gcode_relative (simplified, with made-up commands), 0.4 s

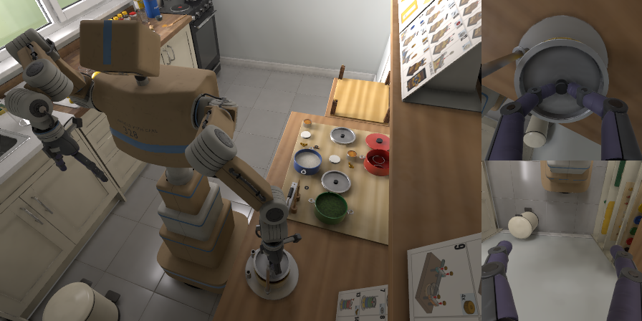R 346 -29 391, 0 0 -100, 0 100 0, 126, tips 0 -74 146, 0 74 147. L 318 525 87, 0 0 -100, 81 59 -1, 12, tips 0 15 145, 0 -14 145. Base. Camera 656 599 957, -62 -27 -74, -32 94 -7

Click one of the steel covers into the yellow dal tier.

T1 G91 G1 X-0.2 Y-0.3 Z0.1
T2 G91 G1 X-0.3 Y0.6 Z-10.1 A0.0 B0.0 C0.0 S0.0
